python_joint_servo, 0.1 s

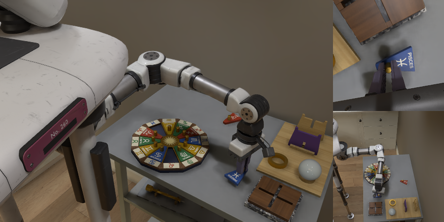R joints 11 97 91 103 83 87 6, 467 -448 916, 0 0 -100, -86 50 0, 11. Torso joints 624. Base. Camera -270 -455 1609, 78 27 -57, 34 -94 1
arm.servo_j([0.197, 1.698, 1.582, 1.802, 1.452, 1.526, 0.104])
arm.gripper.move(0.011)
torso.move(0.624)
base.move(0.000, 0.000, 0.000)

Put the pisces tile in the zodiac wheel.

arm.servo_j([0.164, 1.734, 1.532, 1.818, 1.403, 1.568, 0.181])
arm.gripper.move(0.000)
